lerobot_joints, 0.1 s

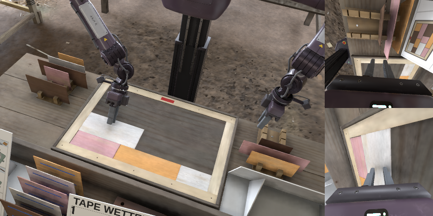R joints 72 42 -123 101 -18 -47 38, 497 -168 25, 58 0 -81, -81 0 -58, 24. L joints 44 87 -62 110 -65 -1 20, 384 385 146, 8 -17 -98, 100 -1 9, 24. Torso joints 859. Base. Camera 1226 205 979, -67 -16 -73, -32 94 9
{"right_j1.pos": 72.1, "right_j2.pos": 41.8, "right_j3.pos": -122.8, "right_j4.pos": 100.5, "right_j5.pos": -17.8, "right_j6.pos": -46.9, "right_j7.pos": 37.7, "right_grip.pos": 22, "left_j1.pos": 43.6, "left_j2.pos": 87.1, "left_j3.pos": -62.1, "left_j4.pos": 110.0, "left_j5.pos": -65.1, "left_j6.pos": -0.7, "left_j7.pos": 19.6, "left_grip.pos": 22, "t1.pos": 858.6, "forward.pos": 0.0, "left.pos": 0.0, "turn_left.pos": 0.0}

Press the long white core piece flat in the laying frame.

{"right_j1.pos": 73.4, "right_j2.pos": 43.8, "right_j3.pos": -121.3, "right_j4.pos": 103.5, "right_j5.pos": -20.5, "right_j6.pos": -47.8, "right_j7.pos": 38.3, "right_grip.pos": 22, "left_j1.pos": 43.6, "left_j2.pos": 87.2, "left_j3.pos": -62.1, "left_j4.pos": 110.1, "left_j5.pos": -65.1, "left_j6.pos": -0.7, "left_j7.pos": 19.7, "left_grip.pos": 22, "t1.pos": 858.5, "forward.pos": 0.0, "left.pos": 0.0, "turn_left.pos": 0.0}
